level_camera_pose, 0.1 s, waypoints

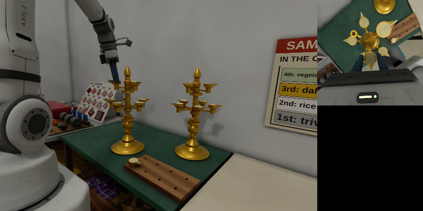R -185 42 753, 19 98 6, 33 0 -94, 40. Camera 369, 1 20 98, 100 -3 0
R454511438519598506533500406040

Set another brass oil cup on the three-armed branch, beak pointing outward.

R454510438519598506533500406053
